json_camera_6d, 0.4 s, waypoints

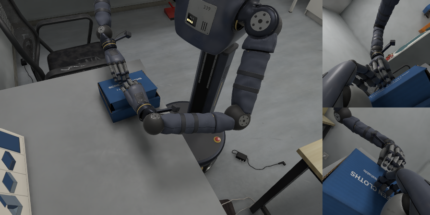R -167 -129 1077, 16 90 40, 40 31 -86, 73, tips 15 2 124, 21 90 125, 4 90 125, -13 85 121, -28 87 109. L -109 -56 977, -35 -3 94, 29 95 14, 52, tips 15 -13 125, 21 -80 126, 4 -81 125, -13 -78 122, -28 -80 109. Base. Camera 1633, 6 -64 -77
{"right": {"position": [-0.167, -0.129, 1.077], "rotation": [0.900, -0.304, 0.313, 0.404, 0.310, -0.861], "gripper": 0.073, "thumb": [0.015, 0.002, 0.124], "index": [0.021, 0.090, 0.125], "middle": [0.004, 0.090, 0.125], "ring": [-0.013, 0.085, 0.121], "little": [-0.028, 0.087, 0.109]}, "left": {"position": [-0.109, -0.056, 0.977], "rotation": [0.892, -0.318, 0.322, 0.287, 0.947, 0.143], "gripper": 0.052, "thumb": [0.015, -0.013, 0.125], "index": [0.021, -0.080, 0.126], "middle": [0.004, -0.081, 0.125], "ring": [-0.013, -0.078, 0.122], "little": [-0.028, -0.080, 0.109]}, "base": [0.000, 0.000, 0.000]}

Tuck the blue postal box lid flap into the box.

{"right": {"position": [-0.167, -0.128, 1.078], "rotation": [0.899, -0.305, 0.314, 0.405, 0.308, -0.861], "gripper": 0.070, "thumb": [0.015, 0.004, 0.124], "index": [0.021, 0.090, 0.126], "middle": [0.004, 0.089, 0.125], "ring": [-0.013, 0.084, 0.121], "little": [-0.028, 0.086, 0.109]}, "left": {"position": [-0.102, -0.049, 0.975], "rotation": [0.892, -0.321, 0.319, 0.337, 0.941, 0.004], "gripper": 0.034, "thumb": [0.016, -0.026, 0.123], "index": [0.021, -0.072, 0.125], "middle": [0.004, -0.076, 0.125], "ring": [-0.013, -0.073, 0.122], "little": [-0.028, -0.076, 0.109]}, "base": [0.000, 0.000, 0.000]}
